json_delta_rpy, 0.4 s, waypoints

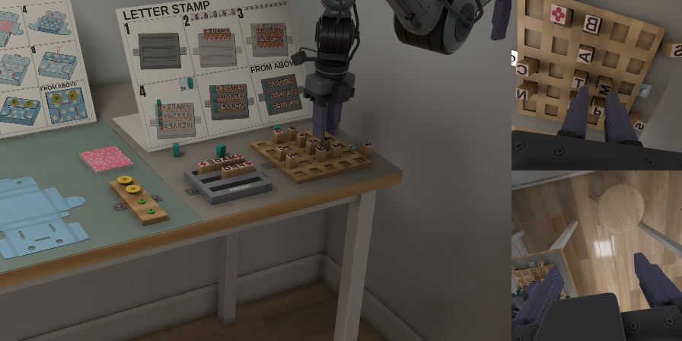R 617 -31 317, 0 0 -100, 0 -100 0, 94. L 420 255 60, -1 0 -100, 100 7 -1, 24. Base. Camera -544 -1035 794, 47 75 -46, 86 -50 5

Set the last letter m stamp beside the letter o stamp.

{"right": {"position": {"x": -0.2, "y": 0.1, "z": 0.0}, "rotation": {"roll": 0.1, "pitch": 0.0, "yaw": 0.0}}, "left": {"position": {"x": 9.0, "y": 0.3, "z": -4.1}, "rotation": {"roll": 0.1, "pitch": -0.3, "yaw": -4.2}, "grip": 0.26}, "base": {"forward": -0.4, "left": 0.1, "turn_left": 0.0}}
